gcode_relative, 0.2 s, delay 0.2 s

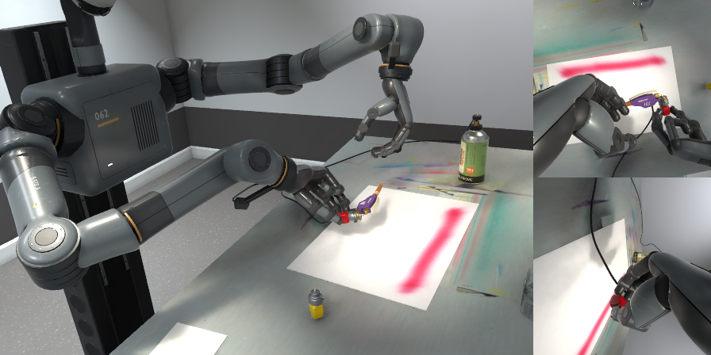R 614 50 101, 71 9 -70, -12 99 0, 17, tips 16 31 123, 25 65 124, 6 65 124, -13 42 57. L 644 159 216, -58 -45 -68, -69 -16 70, 31, tips 17 -23 124, 26 -70 125, 6 -70 125, -15 -71 121. Camera 937 -700 545, -50 77 -40, 86 50 -9

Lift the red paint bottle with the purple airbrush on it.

T1 G91 G1 X-13.2 Y1.7 Z4.2 A0.9 B-3.4 C0.8 S2.7
T1 M100 (ring) -0.2 1.3 -0.5
T2 G91 G1 X-8.0 Y-14.2 Z-16.6 A-0.7 B1.6 C0.8 S31.0
